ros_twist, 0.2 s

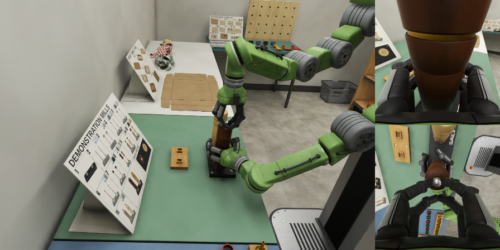R 607 71 1024, 0 0 -100, -99 -14 0, 12, tips 19 -15 146, 18 13 146, -18 6 143, -18 -4 142. L 632 13 899, 46 -88 -10, -89 -46 0, 24, tips 18 20 147, 18 -20 146, -18 -20 146, -18 20 146. Base. Camera 787 821 1480, -4 -85 -52, -100 2 5

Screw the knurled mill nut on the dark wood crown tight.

right_twist: {linear: {x: 0.016, y: -0.001, z: -0.002}, angular: {x: 0.00, y: -0.03, z: -0.84}}
right_gripper: {position: 0.000}
right_thumb: {thumb_x: 0.000, thumb_y: 0.000, thumb_z: 0.000}
right_index: {index_x: 0.000, index_y: 0.000, index_z: 0.000}
right_middle: {middle_x: 0.000, middle_y: 0.000, middle_z: 0.000}
right_ring: {ring_x: 0.000, ring_y: 0.000, ring_z: 0.000}
left_twist: {linear: {x: 0.000, y: 0.000, z: 0.000}, angular: {x: 0.00, y: 0.00, z: 0.00}}
left_gripper: {position: 0.024}
left_thumb: {thumb_x: 0.000, thumb_y: 0.000, thumb_z: 0.000}
left_index: {index_x: 0.000, index_y: 0.000, index_z: 0.000}
left_middle: {middle_x: 0.000, middle_y: 0.000, middle_z: 0.000}
left_ring: {ring_x: 0.000, ring_y: 0.000, ring_z: 0.000}
cmd_vel: {linear: {x: 0.000, y: 0.000}, angular: {z: 0.00}}
